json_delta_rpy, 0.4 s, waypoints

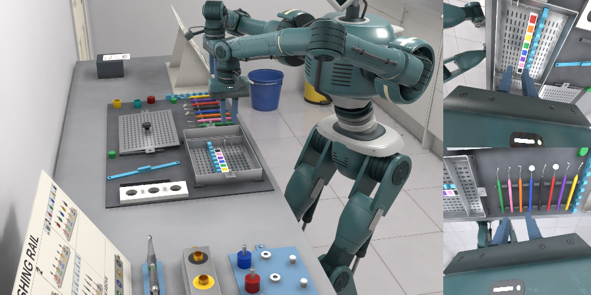R 245 -376 186, 0 0 -100, -31 -95 0, 33. L 393 -123 147, 0 0 -100, 87 -50 0, 20. Base. Camera 1290 976 785, -55 -70 -46, -78 62 -1

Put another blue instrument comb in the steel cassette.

{"right": {"position": {"x": -0.2, "y": 0.0, "z": 0.1}}, "left": {"position": {"x": -0.2, "y": -0.1, "z": 0.0}, "rotation": {"roll": 0.0, "pitch": 0.0, "yaw": -0.1}}, "base": {"forward": 4.1, "left": 10.8, "turn_left": -9.5}}
